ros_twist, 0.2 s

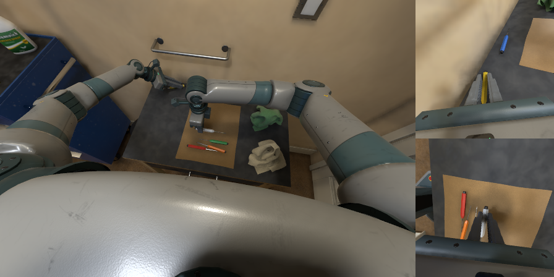R 448 95 828, 0 -1 -100, 100 -4 0, 15. L 740 275 781, 39 -62 -68, -86 -50 -5, 16. Base. Camera 115 11 1470, 41 6 -91, 15 -99 0

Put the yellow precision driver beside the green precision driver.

right_twist: {linear: {x: -0.099, y: 0.074, z: -0.066}, angular: {x: 0.03, y: -0.01, z: -0.03}}
right_gripper: {position: 0.009}
left_twist: {linear: {x: 0.001, y: 0.000, z: 0.000}, angular: {x: -0.01, y: 0.03, z: -0.04}}
left_gripper: {position: 0.010}
cmd_vel: {linear: {x: 0.000, y: 0.000}, angular: {z: 0.00}}
